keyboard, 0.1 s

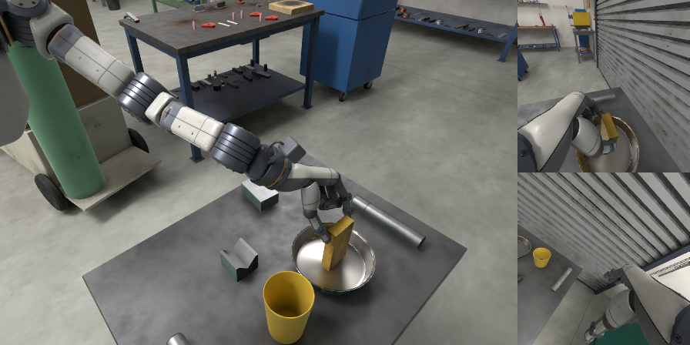R -256 144 204, 0 100 0, 66 0 -75, 96, tips 15 -12 123, 21 106 124, 4 106 125, -13 107 122, -28 104 102. L 131 420 367, 42 80 -44, -75 3 -66, 29, tips 15 -15 125, 14 -74 125, 6 -45 63, -10 -43 56, -22 -41 51. Camera 529, -1 64 77, 100 1 0

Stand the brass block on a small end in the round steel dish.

L> f3 x16
